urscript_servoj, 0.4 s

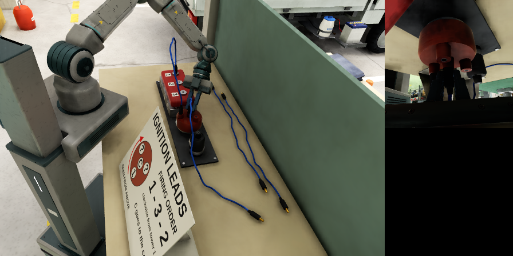R joints 4 61 -51 104 12 60 119, 291 -339 130, -69 -5 -72, 8 -100 0, 16. Torso joints 614. Base. Camera -521 -678 839, 68 27 -68, 43 -90 7
servoj([0.0621, 1.0719, -0.8983, 1.8227, 0.2045, 1.0552, 2.0818])
rq_move(219)
set_torso([0.614])
set_base([0.000, 0.000, 0.0000])

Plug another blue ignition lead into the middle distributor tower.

servoj([0.0620, 1.0772, -0.8988, 1.8183, 0.2008, 1.0619, 2.0837])
rq_move(179)
set_base([0.000, 0.000, 0.0002])
